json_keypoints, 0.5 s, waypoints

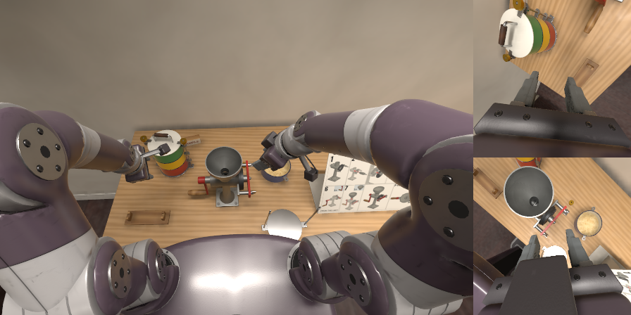R 344 -98 369, 35 30 -89, 78 -62 9, 50. L 370 267 300, 41 11 -90, -88 -19 -43, 48. Base. Head -3 56. Camera 12 -4 865, 56 -3 -83, -5 -100 0
{"right": {"points": [302.2, -134.1, 476.0, 316.4, -76.2, 366.1, 370.7, -119.5, 372.5]}, "left": {"points": [320.8, 253.6, 408.5, 340.2, 260.2, 285.4, 400.7, 273.2, 314.7]}, "base": [0.0, 0.0, 0.000], "head": [-0.050, 0.971]}

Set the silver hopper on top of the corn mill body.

{"right": {"points": [303.9, -138.2, 476.5, 318.3, -81.6, 366.0, 372.4, -125.0, 372.8]}, "left": {"points": [321.3, 254.7, 408.1, 341.0, 261.0, 285.1, 401.4, 274.1, 314.5]}, "base": [-0.1, 0.3, 0.000]}
